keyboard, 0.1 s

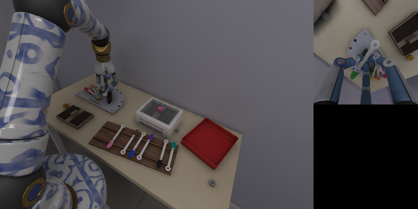R -204 452 647, 1 100 0, -99 1 12, 10, tips 0 -15 147, 10 7 146, -10 7 146. Base. Camera 1323, 6 64 77, 100 -9 0

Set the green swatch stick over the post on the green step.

> a15 w18 q1 x10
